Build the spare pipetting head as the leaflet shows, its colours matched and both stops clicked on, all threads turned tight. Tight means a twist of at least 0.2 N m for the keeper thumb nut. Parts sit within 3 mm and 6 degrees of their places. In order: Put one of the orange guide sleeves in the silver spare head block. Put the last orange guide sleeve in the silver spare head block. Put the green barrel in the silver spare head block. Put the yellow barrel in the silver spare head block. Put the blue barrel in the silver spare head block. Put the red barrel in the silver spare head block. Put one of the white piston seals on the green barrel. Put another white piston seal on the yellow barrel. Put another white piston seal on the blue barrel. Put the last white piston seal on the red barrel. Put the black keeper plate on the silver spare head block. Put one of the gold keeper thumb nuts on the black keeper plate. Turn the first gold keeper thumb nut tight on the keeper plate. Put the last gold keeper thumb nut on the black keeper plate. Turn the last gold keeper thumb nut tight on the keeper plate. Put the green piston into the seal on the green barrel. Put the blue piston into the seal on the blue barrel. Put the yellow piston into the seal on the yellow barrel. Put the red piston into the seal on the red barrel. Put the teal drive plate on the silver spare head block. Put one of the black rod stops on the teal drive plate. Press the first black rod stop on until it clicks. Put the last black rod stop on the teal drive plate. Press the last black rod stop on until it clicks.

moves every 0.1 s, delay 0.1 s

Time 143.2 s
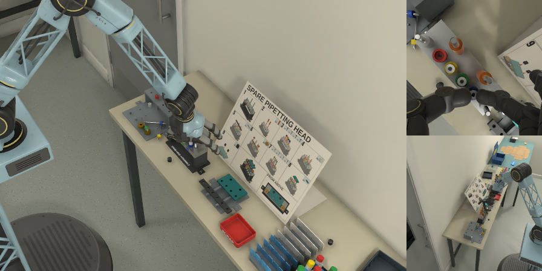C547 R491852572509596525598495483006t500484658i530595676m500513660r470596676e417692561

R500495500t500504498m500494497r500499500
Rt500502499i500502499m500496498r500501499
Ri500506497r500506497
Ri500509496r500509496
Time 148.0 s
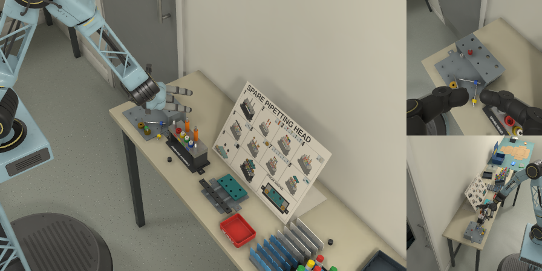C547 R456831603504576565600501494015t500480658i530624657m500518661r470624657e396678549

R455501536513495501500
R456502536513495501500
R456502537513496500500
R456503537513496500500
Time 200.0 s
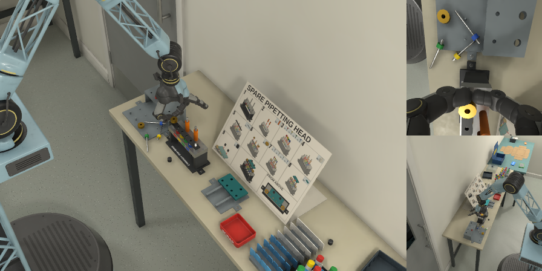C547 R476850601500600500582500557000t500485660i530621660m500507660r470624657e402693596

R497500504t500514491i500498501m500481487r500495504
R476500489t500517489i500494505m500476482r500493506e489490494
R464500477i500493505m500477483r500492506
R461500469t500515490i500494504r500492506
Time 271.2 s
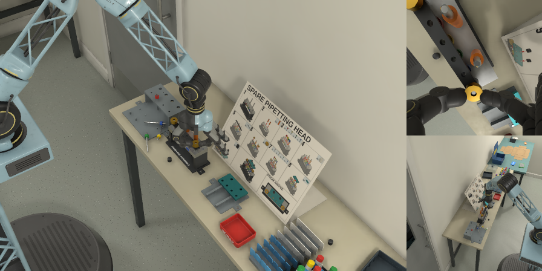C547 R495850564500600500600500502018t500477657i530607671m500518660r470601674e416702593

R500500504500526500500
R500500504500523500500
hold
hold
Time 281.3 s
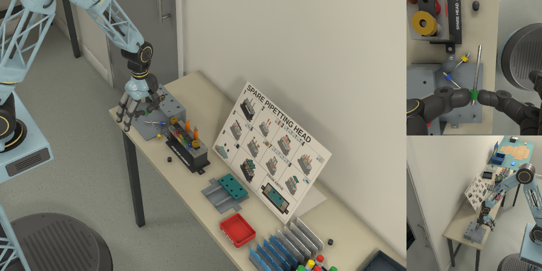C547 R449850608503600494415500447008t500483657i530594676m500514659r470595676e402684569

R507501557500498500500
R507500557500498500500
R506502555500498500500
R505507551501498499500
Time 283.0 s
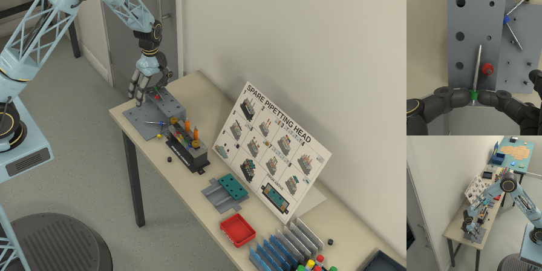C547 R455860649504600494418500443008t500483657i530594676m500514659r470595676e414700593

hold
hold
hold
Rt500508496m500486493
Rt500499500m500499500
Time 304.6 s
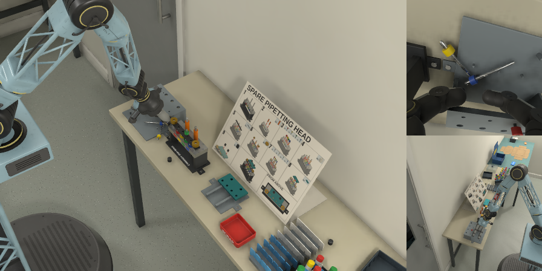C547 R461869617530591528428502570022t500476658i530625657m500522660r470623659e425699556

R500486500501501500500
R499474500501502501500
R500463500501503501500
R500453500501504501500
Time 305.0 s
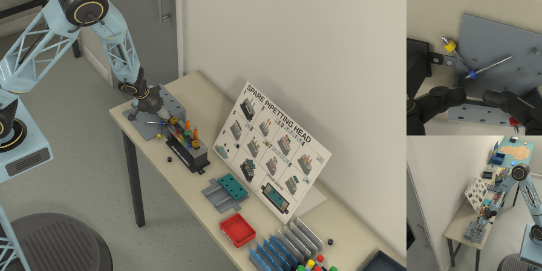C547 R461864617530591529429501571022t500476658i530625657m500522660r470623659e421695556

R500449500501504501500
R500447500501504502500
R500447501501504502500
R500447501501504501500e439474510
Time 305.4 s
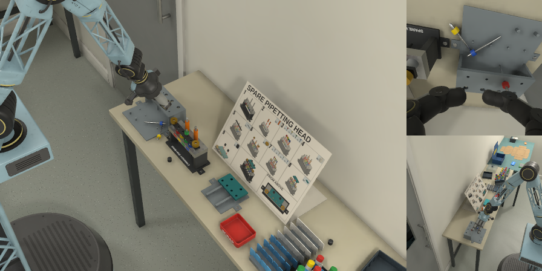C547 R461844617530591529433498574022t500476658i530625657m500522660r470623659e398680560

R500447500501505501500e445479503
R501450498501505501500e451483498
R501453499500504502500
R500463500500503501500
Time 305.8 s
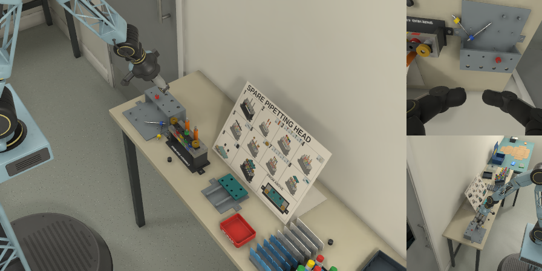C547 R461823617530591529438496578022t500476658i530625657m500522660r470623659e376671562

R501474500500502501500
R501486500
hold
hold
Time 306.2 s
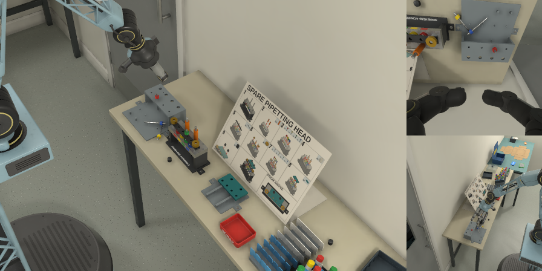C547 R461811617530591528441494580022t500476658i530625657m500522660r470623659e366668560

hold
hold
hold
R502500502
R505499505500499501500
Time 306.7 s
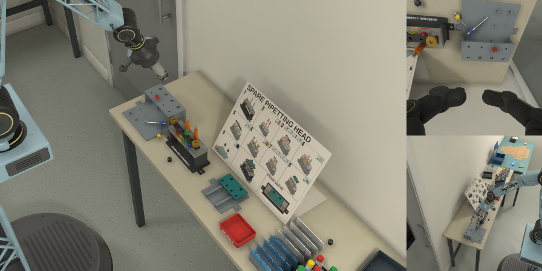C547 R461811617530591528440495580022t500476658i530625657m500522660r470623659e366668560

R509499508499498502500
R512499511499498503500
R515499513498497503500
R517498515498497503500
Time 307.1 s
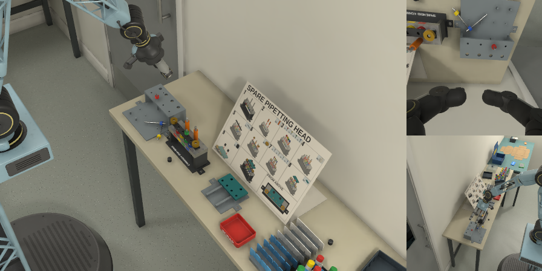C547 R465811621526592528439493579022t500476658i530625657m500522660r470623659e369669562

R520498516497496504500
R522498517497496504500
R524499518496496505500
R524499518496496505500
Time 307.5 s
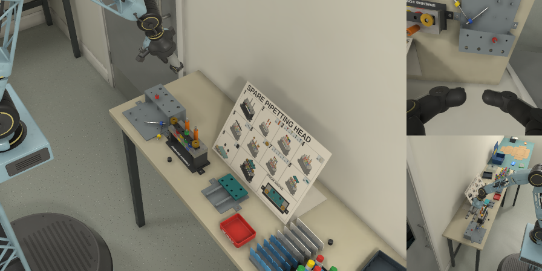C547 R473810627520595525435493576022t500476658i530625657m500522660r470623659e378672567

R525499518495496505500
R526500517495497504500e528516515
R526500516494497504500
R525501513494497504500
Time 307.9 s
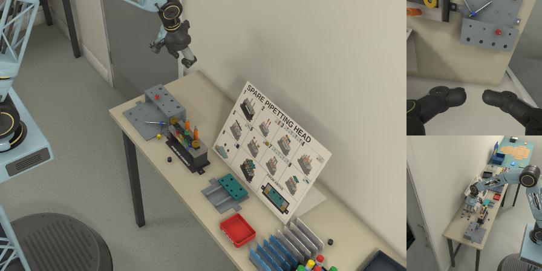C547 R483810634512597519432494573022t500476658i530625657m500522660r470623659e388678574

R524501512494497504500
R522501511494498504500
R521501509494498503500
R519501508494498503500e521517513
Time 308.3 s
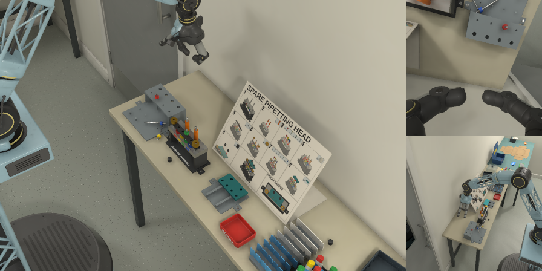C547 R493810638505599511429496571022t500476658i530625657m500522660r470623659e399685581

R517501506494499502500e519515511
R516501504495500502500
R512501504496499501500
R510500503496499501500
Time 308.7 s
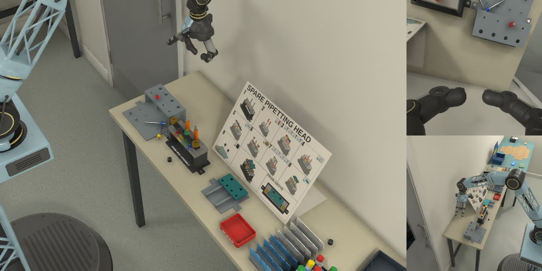C547 R499811640501600504428498570022t500476658i530625657m500522660r470623659e407692586

R507500502
R504500501498500501500
hold
hold
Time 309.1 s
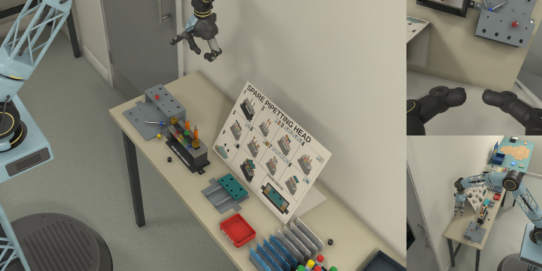C547 R502811641500600500428500569022t500476658i530625657m500522660r470623659e410695588

hold
R494499495502500498500
R486498490503500497500
R472497482506500494500
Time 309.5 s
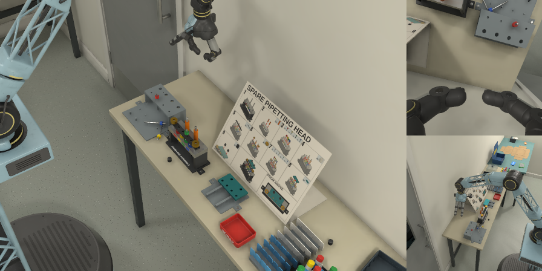C547 R501811640501600501428500569022t500476658i530625657m500522660r470623659e409694588

R462498477508500492500
R455500472510500491500
R452501471511500490500
R453507470511500490500
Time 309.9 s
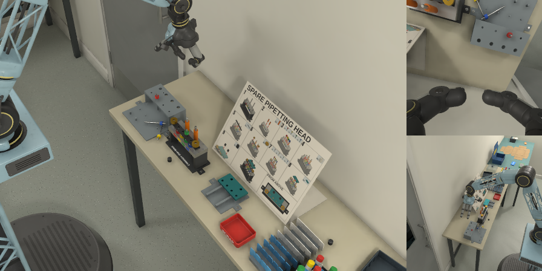C547 R485810631512598512428501569022t500476658i530625657m500522660r470623659e395682577

R455514472511500490500
R463525476510500491500
R471533482508500493500e493495483
R478541486505500495500e510503492
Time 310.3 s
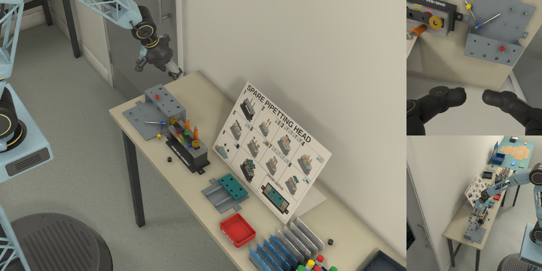C547 R469817621526593526428501569022t500476658i530625657m500522660r470623659e379672564

R483547489e527509495
R488552491e542515494
R493554494
R495555497
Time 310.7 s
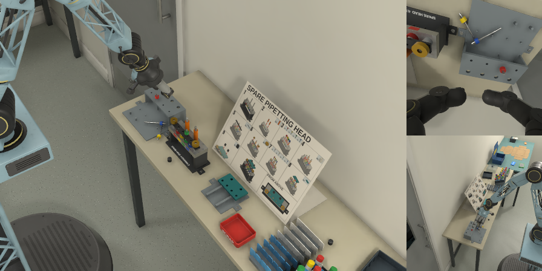C547 R463836617529591528428501570022t500476658i530625657m500522660r470623659e388675561

R497554500
R499553500e557535496
R500550500e554537495
R500541499e544533496
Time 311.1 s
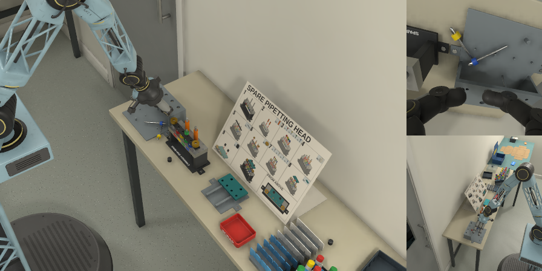C547 R462858617529591528428501569022t500476658i530625657m500522660r470623659e410687560

R500530500e530524499
R500517500e517515499
Re507507499
hold
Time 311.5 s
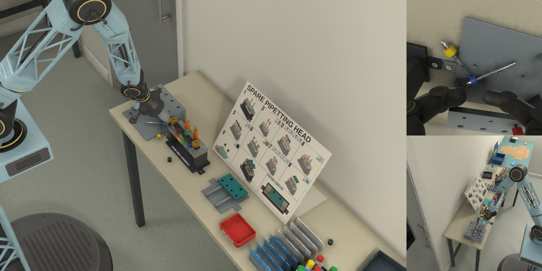C547 R462869617529591529428501569022t500476658i530625657m500522660r470623659e424698559

hold
hold
R500505500
R500509501
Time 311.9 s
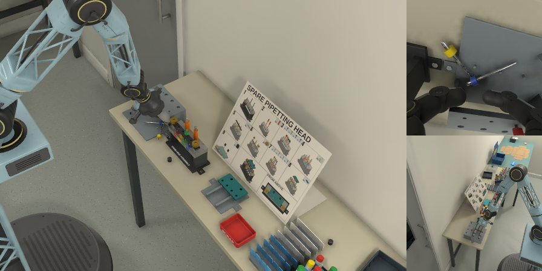C547 R462869617529591529428501569022t500476658i530625657m500522660r470623659e424698559

R500512501
R501510500
hold
R500502500
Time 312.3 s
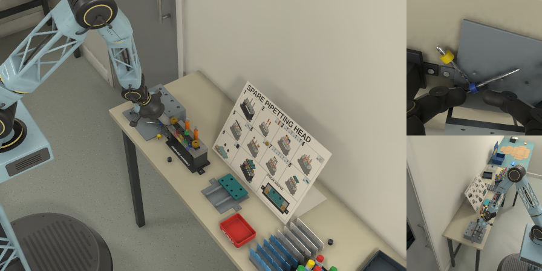C547 R462873617529591529428501569022t500476658i530625657m500522660r470623659e427701560

hold
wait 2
Rt500503500m500497500r500502498
Rt500505500m500495500
hold
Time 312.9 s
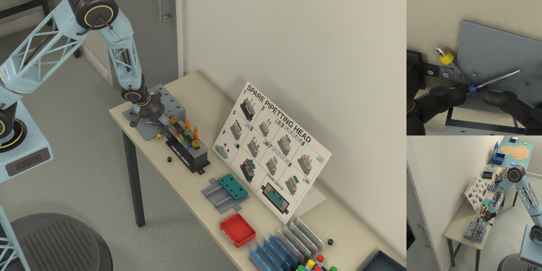C547 R462873617529591529428501569021t500477658i530625657m500521660r470623659e428702560

Rt500504500m500495500
Rt500503500m500495500
Rt500503500m500495500
Rt500503500m500495500
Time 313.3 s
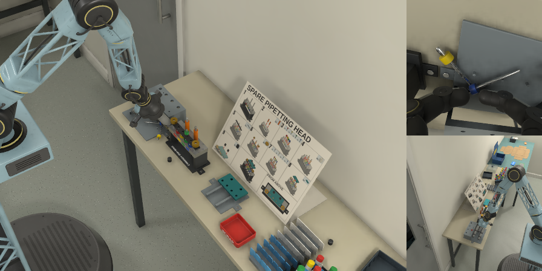C547 R462873617529591529428501569011t500481658i530625657m500515660r470622660e428702560

Rt500504500m500495500
Rt500500499m500498499
Rt500502498i500498502m500495497r500501499
Rt500503497i500493506m500493495r500496503
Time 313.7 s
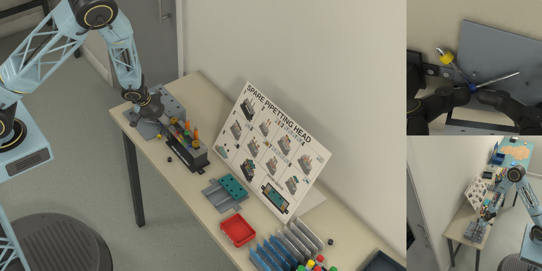C547 R462873617529591529428501569007t500483659i530625657m500513661r470622660e428702560

Rt500504497m500493495r500492506
Rt500505497i500492507m500492496r500492506
Ri500492506r500495504
Rt500503499i500492506m500497499r500498501
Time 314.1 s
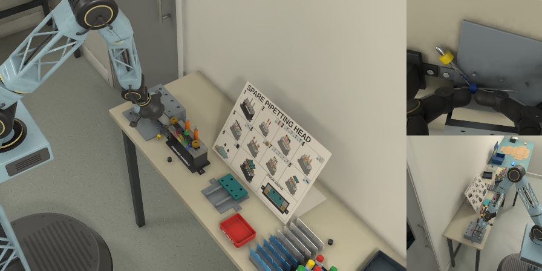C547 R462873617529591529428501569003t500484657i530618663m500510658r470611668e428702560

Ri500493505
Ri500494504m500496498
Rt500504498m500495497r500503498
Rm500494497r500504497
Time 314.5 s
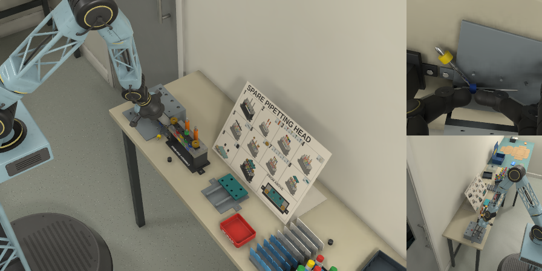C547 R461873617528591529428500569003t500484657i530612667m500510659r470604673e428702559

R499500498
R496499497t500505498i500497502m500493497
R494499496
R493499496
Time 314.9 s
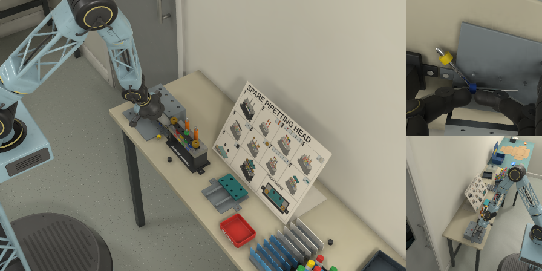C547 R461873617528591529428500570003t500484658i530609670m500510659r470602674e427701558

R492500496499499499500
R491500496
R492500496
R492500496
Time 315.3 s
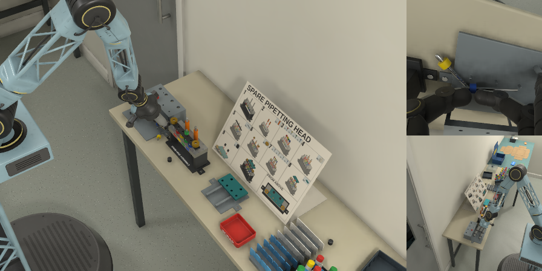C547 R458872615528591529428500570003t500484658i530606672m500510659r470602674e427700557

R495500497
hold
hold
R500496500500500499500
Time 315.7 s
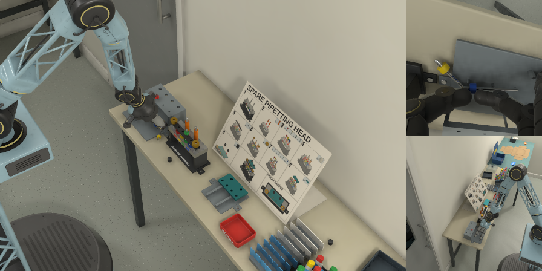C547 R456872614528591529428500569003t500484658i530605672m500510659r470602674e426700557

R500491500
R500482500500500500500
R500474501t500503498m500495497
R501466501t500502499i500506496m500497499r500508495
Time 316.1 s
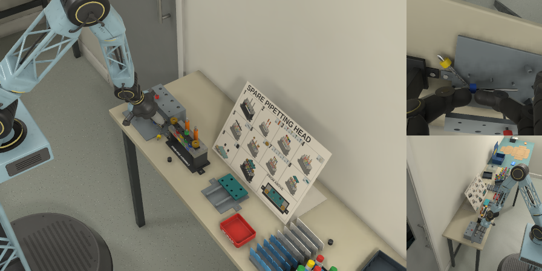C547 R456867614528591529428500570003t500484658i530604673m500510659r470602674e423697556

R501465501i500508495r500510493
R503470503499502501500i500509494r500511493
R505477506498503502500t500503499m500496498
R506481509498503502500i500504497r500507495
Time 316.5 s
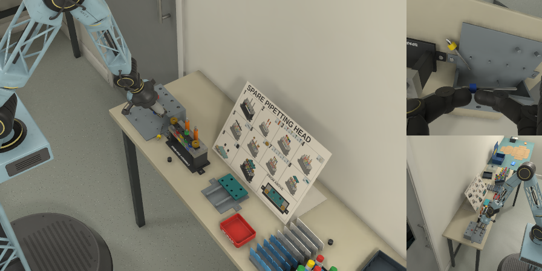C547 R457854615528592528429500571003t500484658i530611668m500510660r470608670e409686558

R506481509498503502500
R505486508498504502500r500504497
R505492508497504503500i500502498
R504498507497505503500
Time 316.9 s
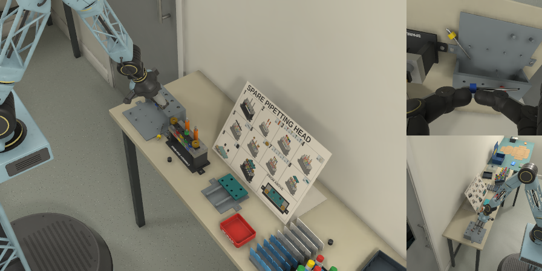C547 R459848618527593525433499574003t500484658i530612668m500510660r470612668e399682567

R505498507497505503500
R504498507497505503500
R505498507497505503500
R506499509496506504500
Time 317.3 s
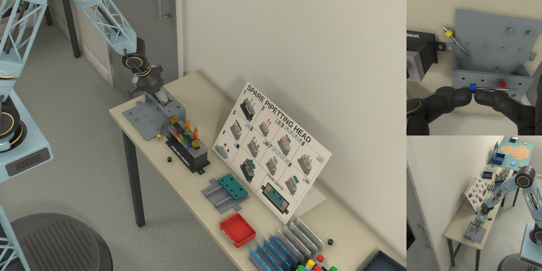C547 R461847621523595520438499578003t500484658i530609670m500510660r470613667e394682578

R509500512495508505500
R510501515494509506500e493512537
R512505517494510507500e499516536
R513510517494511507500
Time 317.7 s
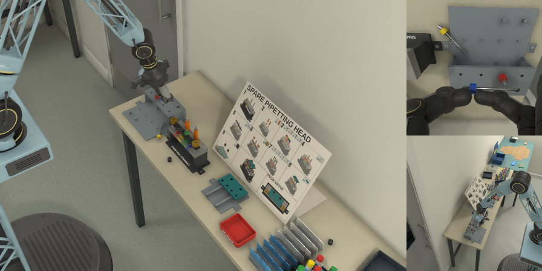C547 R464847626518598511447500585003t500484658i530609670m500510660r470613667e390685591

R512516517495510506500
R509519513497507504500
R505514506499503502500
R502507502500501501500i500505497m500495497r500501499
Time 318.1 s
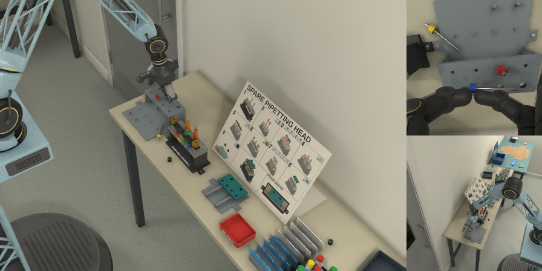C547 R469854631511599504457501590003t500484658i530609670m500510660r470613667e393693604

Rm500496498
Ri500505496
Rr500503497
R500500500i500501499
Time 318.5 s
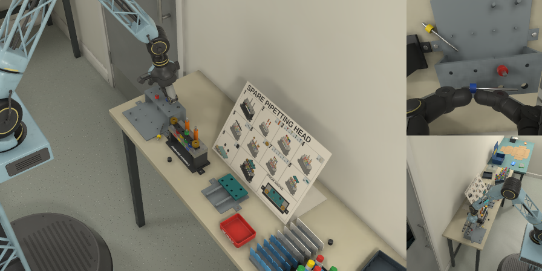C547 R469854631510599504458501591003t500484658i530613667m500510660r470610669e394694606

R500504500i500497502
R500509500
R500511500
R501509500
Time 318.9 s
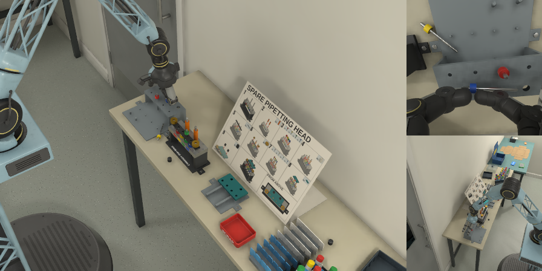C547 R469857632510599504458501591003t500484658i530611668m500510660r470608670e395695606

hold
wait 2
R499500500i500499501r500505496
Rt500501499i500499500m500498499r500503498
R500500500t500499500i500500499m500501500r500501500
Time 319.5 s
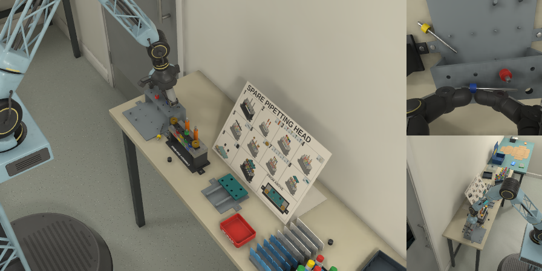C547 R469859632510599504458501591003t500484658i530610668m500510660r470608670e397696607

Ri500501499
Rt500499500
Rt500497500i500505497m500504500r500506496
Rt500494500i500509494m500508500r500511492
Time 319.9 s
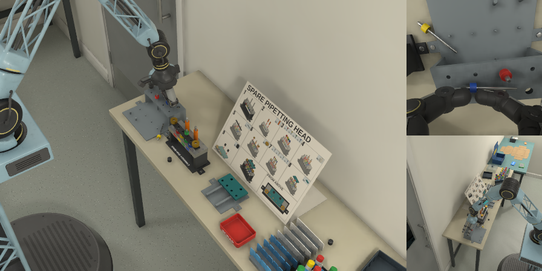C547 R469858632510599504458501591004t500483658i530611667m500511660r470609670e397697607

Rt500491499i500510492m500511500r500511491
Rt500493499i500509493r500508494
Rt500496500i500505496r500505496
Rt500499500
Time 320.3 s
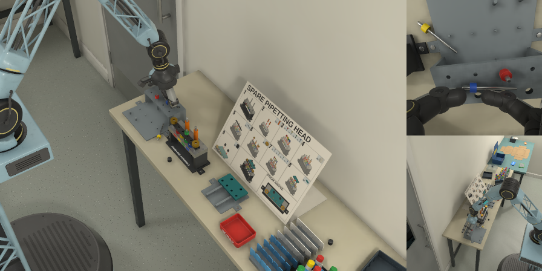C547 R469858632510599504458501591022t500476658i530620661m500521660r470617663e397697607

Ri500504496r500505496
Rr500504496
hold
Ri500505496r500503497
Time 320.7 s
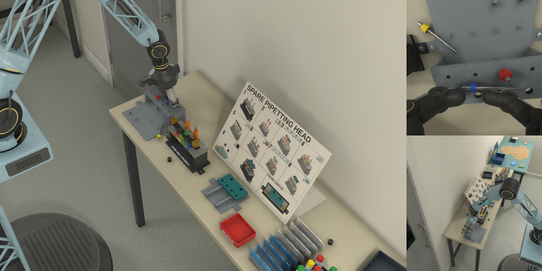C547 R469858632510599504458501591024t500475658i530621660m500522660r470622660e397697607

Ri500503497r500505496
Ri500504496
R501499500i500501499r500503497
hold
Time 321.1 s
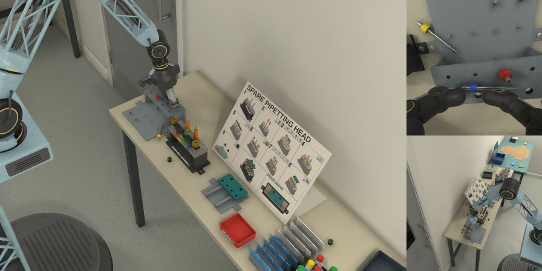C547 R469858632510599504458501591024t500475658i530624657m500522660r470625657e397697607

R501498500500498500500
R500496499500495500500
R500491499500487501500
R499487499499478502500
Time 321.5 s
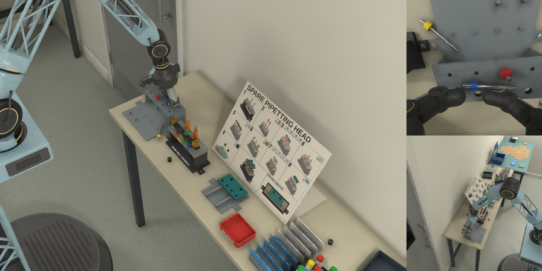C547 R469857631510599504453501588024t500475658i530625657m500522660r470625657e397696606

R500485499498471502500e505492481
R500486499498467502500e506493482
R499491499498466502500e508496483
R500495498498467502500e510498485
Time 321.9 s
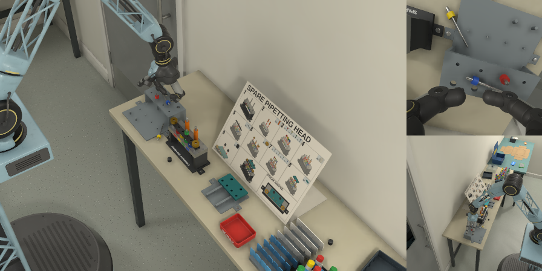C547 R469852631505600505422501562024t500475658i530625657m500522660r470625657e399693599

R500500499498468502500
R500502500498467501500
R499507499497467501500
R498509499497467501500
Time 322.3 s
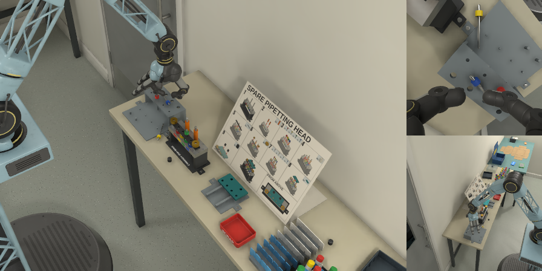C547 R469852631501600504402501520024t500475658i530625657m500522660r470625657e403693593

R499510499497472500500
R500509500498478500500
R499506500499486500500
hold
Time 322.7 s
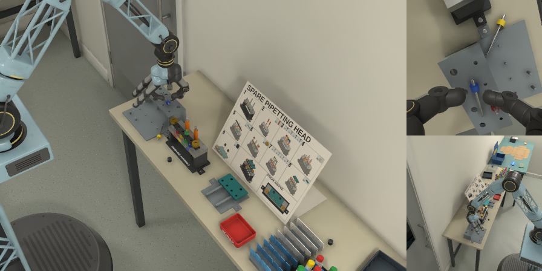C547 R468856630500600500401500484024t500475658i530625657m500522660r470625657e408695591

hold
hold
hold
R500507500
R500513501
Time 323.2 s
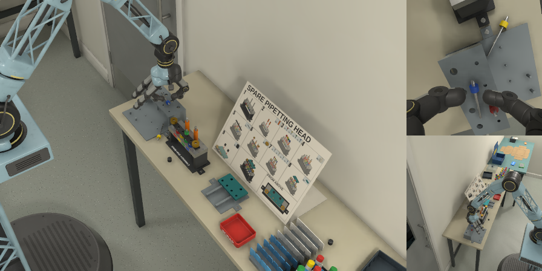C547 R468856630500600500402500481024t500475658i530625657m500522660r470625657e409696591

R500516501
R500512500
R499507500
hold
